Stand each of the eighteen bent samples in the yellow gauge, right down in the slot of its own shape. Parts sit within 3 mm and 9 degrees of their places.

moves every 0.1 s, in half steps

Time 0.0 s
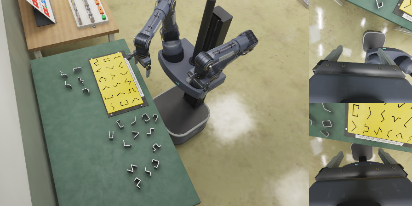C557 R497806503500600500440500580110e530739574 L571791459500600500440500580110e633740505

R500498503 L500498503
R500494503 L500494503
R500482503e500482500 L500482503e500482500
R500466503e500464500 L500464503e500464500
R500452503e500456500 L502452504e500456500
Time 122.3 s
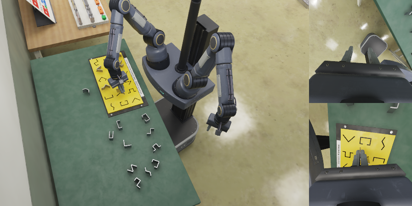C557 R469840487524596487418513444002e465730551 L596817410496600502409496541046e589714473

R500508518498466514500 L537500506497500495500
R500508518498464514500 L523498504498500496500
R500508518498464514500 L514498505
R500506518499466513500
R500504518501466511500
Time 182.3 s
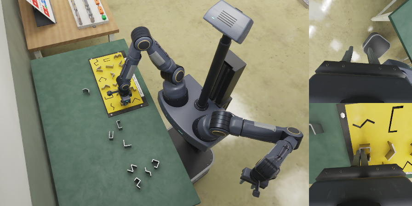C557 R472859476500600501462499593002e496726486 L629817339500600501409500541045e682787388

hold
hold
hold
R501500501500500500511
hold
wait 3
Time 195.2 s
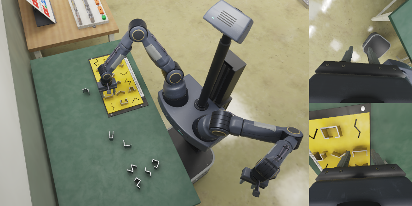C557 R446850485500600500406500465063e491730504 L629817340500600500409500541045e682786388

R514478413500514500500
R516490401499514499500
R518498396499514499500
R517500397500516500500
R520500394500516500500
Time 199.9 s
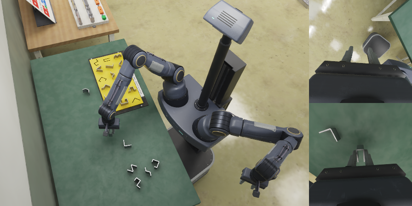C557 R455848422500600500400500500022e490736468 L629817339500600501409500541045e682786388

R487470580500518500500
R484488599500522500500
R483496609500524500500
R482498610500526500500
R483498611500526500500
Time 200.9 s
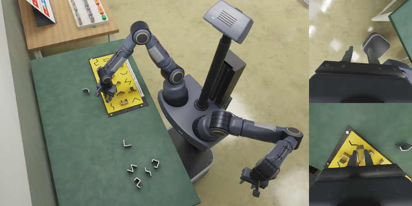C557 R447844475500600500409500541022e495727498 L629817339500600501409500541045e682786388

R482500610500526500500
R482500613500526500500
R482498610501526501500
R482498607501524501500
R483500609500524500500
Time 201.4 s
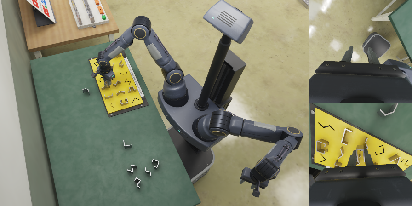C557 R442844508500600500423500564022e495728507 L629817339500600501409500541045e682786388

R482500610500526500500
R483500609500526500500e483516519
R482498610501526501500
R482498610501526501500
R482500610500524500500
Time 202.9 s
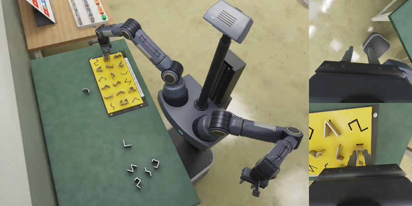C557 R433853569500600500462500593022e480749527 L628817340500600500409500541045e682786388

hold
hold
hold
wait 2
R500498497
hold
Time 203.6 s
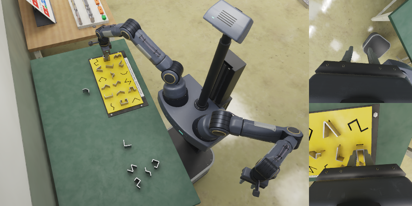C557 R433854569500600500463500593022e480750527 L629817340500600500409500541045e682786388

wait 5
R503500500
R503502500
R503506500
R500508500
R500508500
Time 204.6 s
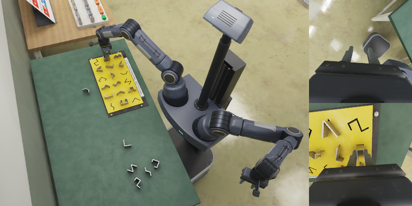C557 R433855569500600500463500593022e480750527 L629817340500600500409500541045e682786388

R500510500
R503510500
R501510501
R500506500
hold
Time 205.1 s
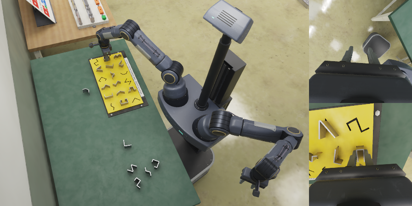C557 R433858569500600500463500593022e479752528 L629817340500600500409500541045e682786388

hold
hold
R503500500500500500511
hold
hold
R500500500
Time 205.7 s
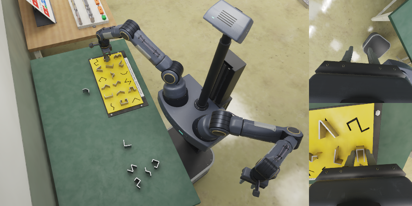C557 R433859569500600500463500593033e479752527 L629817340500600500409500541045e682786388

R500492500
R500480500
R497466492
R492452479500498500500
R482452457500496500480
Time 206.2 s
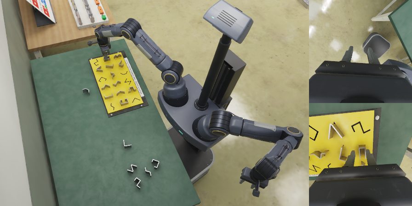C557 R432852567500600500462500592033e481748525 L629817340500600500409500541045e682786388

R474464433500496500500
R466478413499496499500
R461490403500494500500
R458498400500492500500
R458500397500494500500
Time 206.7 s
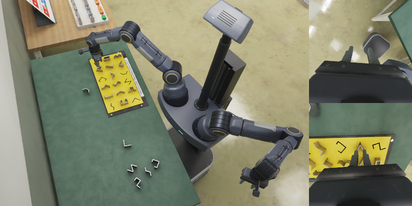C557 R421847541500600500457500590013e480744515 L629817340500600500409500541045e682786388

R458500397500494500500
R457500395500494500500
R461500400500494500500
R459498402500494500500
R463498410499494501500
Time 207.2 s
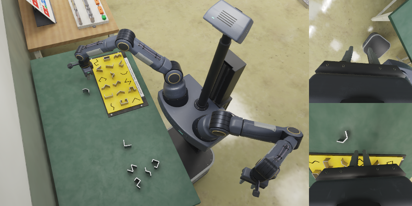C557 R410847516500600501452500588013e475746503 L628817340500600500409500541045e682786388

R469500424499494501500e484518458
R476504443
R483510456500498500500
R490516472500498500500
R493522483
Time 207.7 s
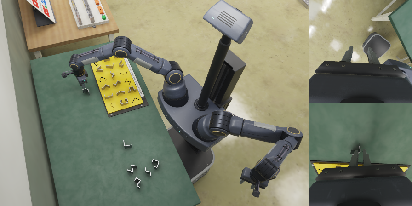C557 R404849501500600501449500586013e471751495 L628817339500600500409500541045e682787388

R497522492
R499514499
R501508501
hold
hold
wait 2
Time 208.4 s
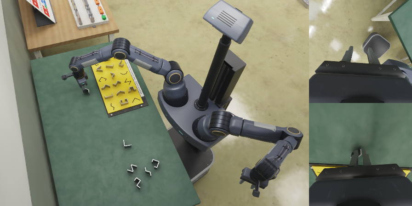C557 R403853500500600500449500586013e470753494 L628817339500600501409500541045e682787388

hold
R502498504
hold
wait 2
R501508501
R501518501
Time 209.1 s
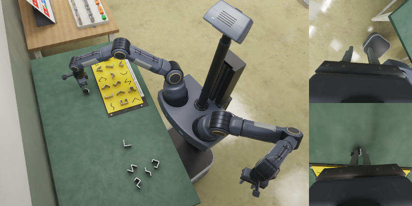C557 R403853500500600500449500586013e470753494 L629817339500600501409500541045e682786388

R501526501
R501528501
R501524501
R501516501
hold
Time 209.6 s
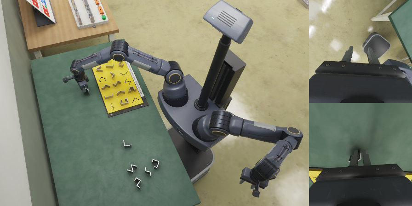C557 R403860500500600500449500586013e468757494 L628817339500600501409500541045e682787388

hold
R501498501500500500487
hold
hold
hold
hold
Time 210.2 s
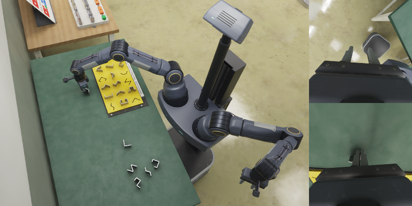C557 R403860500500600500449500586002e468757494 L628817339500600501409500541045e682787388

hold
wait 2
R500488500
R501472501
R503454503
R506442505500504500500
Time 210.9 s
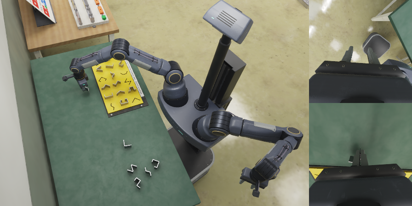C557 R403856500500600500449500586002e469754494 L628817339500600501409500541045e682786388

R515442511500514500500
R524454516500522500500
R531472520499530499500
R537488525499536499500
R538496526500538500500
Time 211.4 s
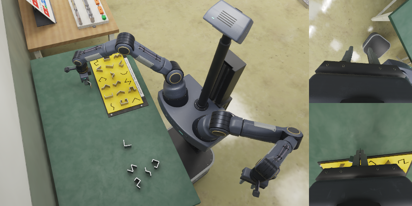C557 R410845505500600500470500595002e476745496 L628817339500600501409500541045e682786388

R540498528500538500500
R541498526500538500500
R540498528500538500500
R538498526500538500500
R541500526500540500500
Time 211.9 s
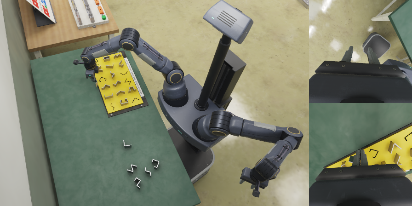C557 R421845512500600500507500600002e481738497 L629817339500600500409500541045e682786388

R540500525500538500500
R540500528499538499500
R540498528499538499500
R538498526501538499500
R540498525501538499500
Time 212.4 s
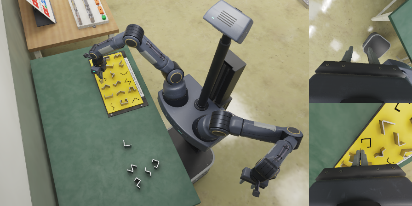C557 R431845518500600500539500592002e486734498 L629817340500600500409500541045e682786388

R540500525500536500500
R538498526500538500500
R540498528500540500500
R538498526500538500500
R538500526500536500500e513490498
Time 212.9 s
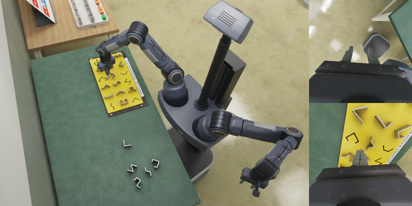C557 R442844525500600500573500569002e491730500 L629817340500600500409500541045e682786388

R538500526500538500500
R538500526500538500500
R541500526500538500500
R541498526500538500500
R540498528500540500500
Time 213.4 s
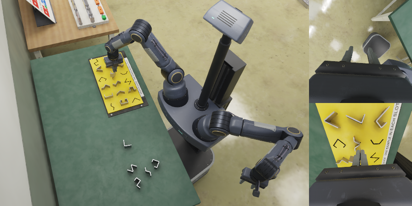C557 R453844532500600500592500538002e495727501 L629817340500600500409500541045e682786388

R538500526500538500500
R538500526500538500500
R538498526500538500500
R538500526501538499500
R537500525500536500500
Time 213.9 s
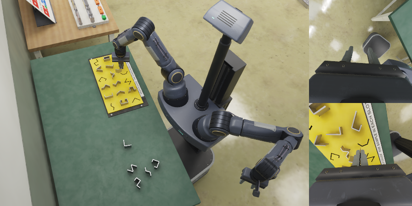C557 R464844539500600500600500502002e498726502 L629817340500600500409500541045e682786388

R531502520500530500500
R526506518500526500500
R521518513499520499500
R515528511500514500500
R507534507500508500500
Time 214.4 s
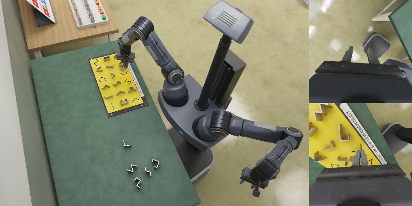C557 R471848543500600500598500480002e496727504 L629817340500600500409500541045e682787388

R504534504500504500500
R503526503500502500500
R501514501
hold
hold
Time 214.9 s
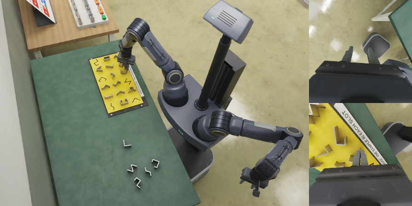C557 R471854544500600500597500478002e492730506 L629817340500600500409500541045e682787388

hold
hold
R500500500
R499500499
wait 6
R500502500
R500504500
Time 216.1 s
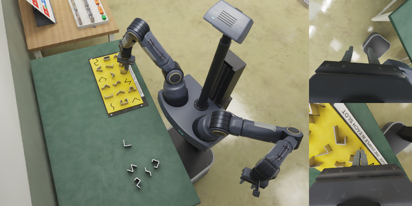C557 R471855543500600500597500478002e491731506 L629817340500600500409500541045e682787388

R500506500
R500506500
R501508501
R501510501
R500512500
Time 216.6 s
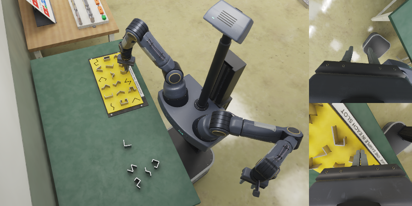C557 R471857543500600500597500478002e490732506 L629817340500600500409500541045e682787388

R500512500
R500508500
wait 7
R500500500500500500511
hold
hold
hold
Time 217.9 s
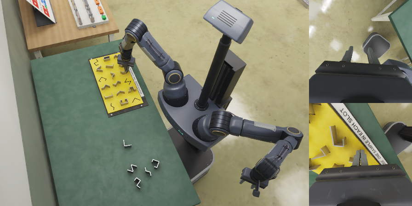C557 R471858543500600500597500478002e489733507 L629817340500600500409500541045e682787388

hold
hold
R501498501
R501486501
R500474497
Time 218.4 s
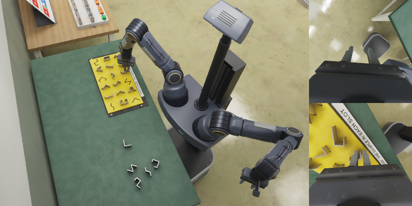C557 R471857543500600500597500478013e490732507 L629817340500600500409500541045e682787388

R496460483499496501500
R495452466500492500534
R492458440500486500500
R488472414500478500500
R488488400500474500500
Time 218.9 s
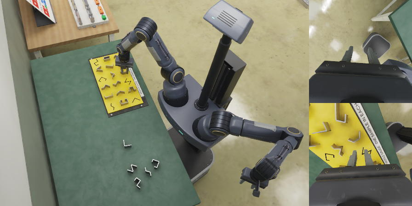C557 R469847527499600500600501491030e500724500 L629817340500600500409500541045e682786388

R488496390499472499500
R491500390500474500500
R491500390500472500500
R495500388499472499500
R498500388499472499500
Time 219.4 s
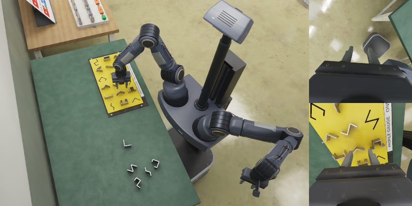C557 R466847500500600500599500515047e505722486 L629817339500600500409500541045e682786388

R500500390500472500500
R503500389500472500500
R504500388499472501500
R507500391497474500500
R510500390499472499500
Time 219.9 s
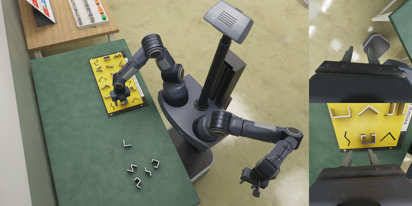C557 R467847466500600500591500543047e509723471 L629817339500600500409500541045e682786388

R510498390500472500500
R512498390499472501500
R514500389497472500500
R518500390499472499500
R520500391499472499500
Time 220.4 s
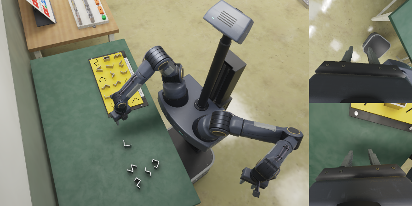C557 R470847435500600501576500565047e515727456 L629817339500600501409500541045e682786388

R523500394500472500500
R524500392500472500500
R525498394497474500500
R527498395497472500500
R530500398500472500500
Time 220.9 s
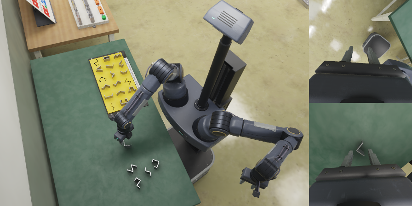C557 R477847405500600501556500583047e520733443 L629817339500600500409500541045e682786388

R533500395500472500500
R533498401497474500500
R533498406497474500500
R532498416499476499500
R529500429500482500500e515536465
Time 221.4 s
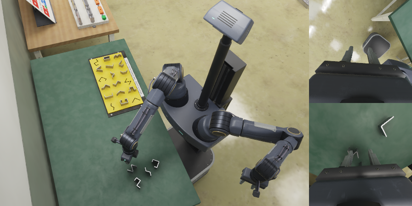C557 R486847378500600501535499594047e524743431 L629817339500600501409500541045e682786388

R521506446499486501500e513530471
R516512464497490500500e506526478
R509520481499494499500
R504524490
R501518496
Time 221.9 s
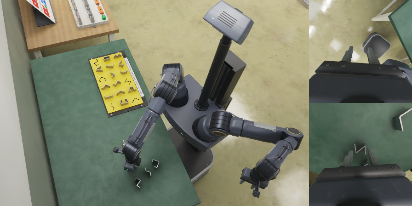C557 R489852370500600500528500596047e525750426 L629817339500600501409500541045e682786388

R501510501
R500504503
R500500503
hold
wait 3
R500498506
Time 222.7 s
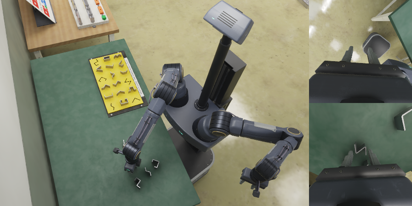C557 R489853370500600500528500596047e525751425 L629817339500600501409500541045e682786388

hold
hold
hold
R500506503
R500516503
R500526503500498500500
